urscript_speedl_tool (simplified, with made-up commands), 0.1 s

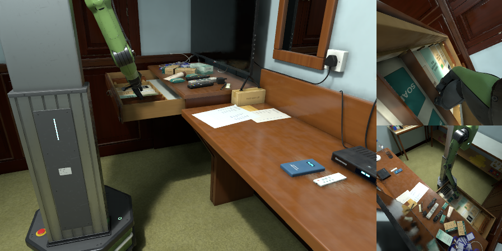R -305 508 1644, 34 89 31, -44 -14 89, 0, tips 14 40 124, 23 54 125, 6 53 125, -10 43 56. Base. Camera 1226, 0 39 92, 100 0 0

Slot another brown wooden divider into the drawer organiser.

speedl(in_tool([0.000, 0.000, 0.000, 0.00, 0.00, 0.00]), a=5)
rq_move(252)
set_thumb([-0.003, -0.033, 0.006])
set_index([0.002, 0.021, 0.006])
set_middle([0.001, 0.021, 0.007])
set_ring([0.000, 0.000, 0.000])
set_base([0.000, 0.000, 0.00])
